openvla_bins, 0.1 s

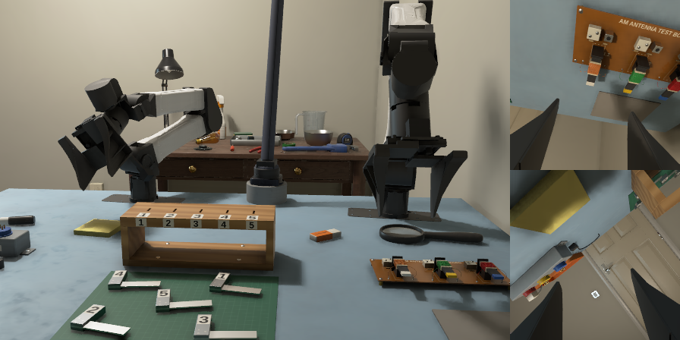R -318 18 988, -11 56 -82, 85 -37 -37, 75. L 229 60 739, -3 97 -24, 100 2 -6, 75. Camera 322, 0 -98 -20

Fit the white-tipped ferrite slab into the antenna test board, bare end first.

done
